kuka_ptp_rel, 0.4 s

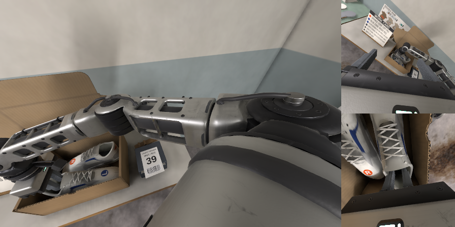R joints 76 -14 -95 46 82 -79 1, 475 112 90, -1 1 -100, -87 49 1, 20. L joints -16 69 94 144 -64 94 47, 252 303 488, 82 -31 -48, -17 -94 31, 110. Torso joints 473. Base. Head -48 44. Camera 95 -61 551, 48 -54 -69, -75 -67 0

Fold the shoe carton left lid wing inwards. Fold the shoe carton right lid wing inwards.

R: PTP_REL {A1 4.66, A2 1.09, A3 2.63, A4 3.49, A5 2.04, A6 -4.35, A7 1.62}
L: PTP_REL {A1 -0.01, A2 -0.06, A3 -0.02, A4 0.04, A5 -0.02, A6 -0.01, A7 -0.03}
